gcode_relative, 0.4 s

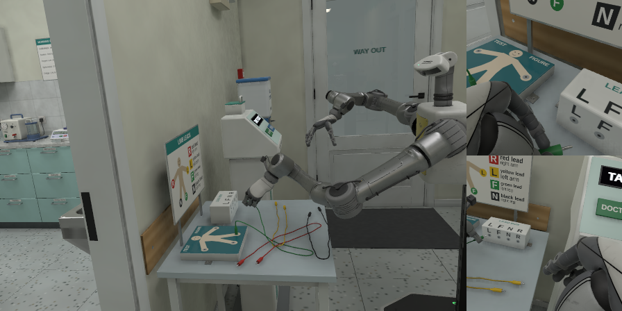R 525 -193 276, 0 42 -91, 100 0 0, 104, tips 9 -10 133, 25 112 135, 6 113 135, -11 113 131. L 810 125 80, 39 -40 -82, -49 -85 18, 0, tips 18 -40 122, 20 -60 123, 7 -48 68, -11 -47 60. Base. Camera 392 1563 652, 31 -92 -23, -95 -30 -8

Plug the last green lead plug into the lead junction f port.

T1 G91 G1 X0.0 Y-0.3 Z0.0
T2 G91 G1 X6.7 Y-24.8 Z-15.1 A-4.7 B4.4 C22.2 S0.0
T2 M100 (thumb) 1.0 -1.2 -1.4
T2 M100 (index) 0.2 1.0 -1.0
